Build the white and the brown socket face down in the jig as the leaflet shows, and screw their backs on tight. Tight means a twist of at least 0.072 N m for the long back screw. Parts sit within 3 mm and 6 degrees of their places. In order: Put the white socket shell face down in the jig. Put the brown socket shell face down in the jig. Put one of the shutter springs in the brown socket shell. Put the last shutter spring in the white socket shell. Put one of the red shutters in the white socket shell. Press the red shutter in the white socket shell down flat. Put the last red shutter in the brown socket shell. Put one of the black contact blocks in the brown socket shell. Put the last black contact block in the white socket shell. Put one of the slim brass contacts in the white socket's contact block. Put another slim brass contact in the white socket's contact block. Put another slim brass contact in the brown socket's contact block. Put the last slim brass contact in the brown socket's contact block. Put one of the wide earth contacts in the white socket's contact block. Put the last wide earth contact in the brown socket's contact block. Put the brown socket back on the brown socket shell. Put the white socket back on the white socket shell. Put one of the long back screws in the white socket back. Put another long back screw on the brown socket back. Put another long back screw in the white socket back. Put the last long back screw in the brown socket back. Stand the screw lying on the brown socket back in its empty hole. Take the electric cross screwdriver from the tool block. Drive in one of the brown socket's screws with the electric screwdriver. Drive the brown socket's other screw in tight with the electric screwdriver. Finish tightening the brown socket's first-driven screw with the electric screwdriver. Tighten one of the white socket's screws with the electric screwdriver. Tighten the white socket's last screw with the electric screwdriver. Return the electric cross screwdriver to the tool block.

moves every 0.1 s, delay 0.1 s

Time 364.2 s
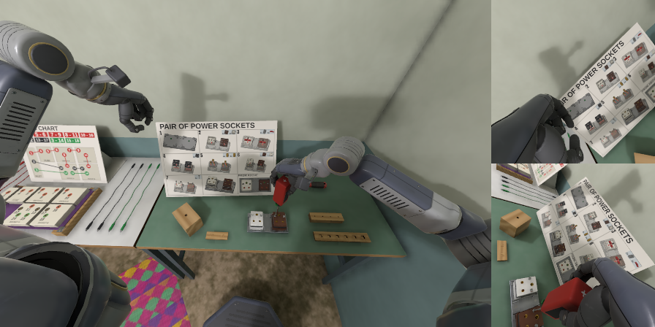C544 R527612339500600500431500573036t515520624i524571625m506571625r490543556l478542551e608580278 L422565356500600500484500401004t517467607i518439608m506457574r490460566l479461560e376561282

hold
R499505498
hold
hold
hold
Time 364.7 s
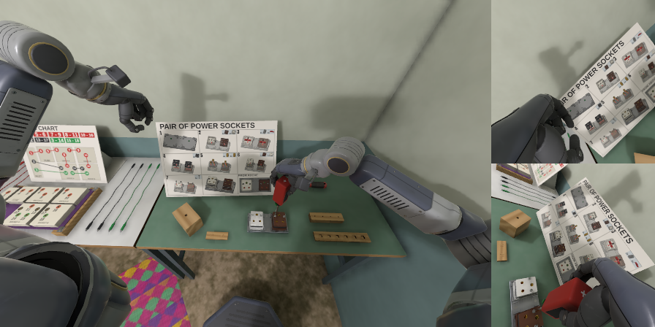C544 R527612339499600500431499573036t515520624i524570625m506571625r490543556l478542551e608580278 L422565356500600500484500401004t517467607i518439608m506457574r490460566l479461560e376561282

hold
hold
hold
hold
R499505498
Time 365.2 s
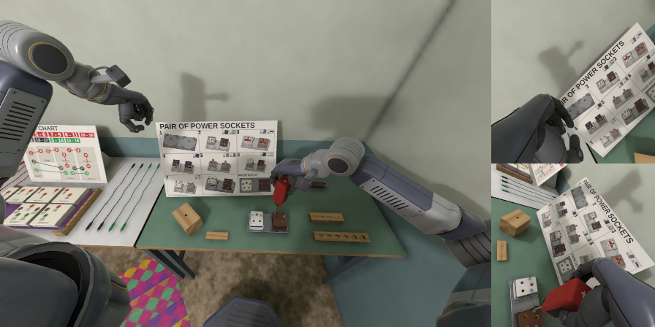C544 R527612338499600500431499573036t515520624i524570625m506571625r490543556l478542551e608580278 L422565356500600500484500401004t517467607i518439608m506457574r490460566l479461560e376561282

hold
hold
hold
hold
hold
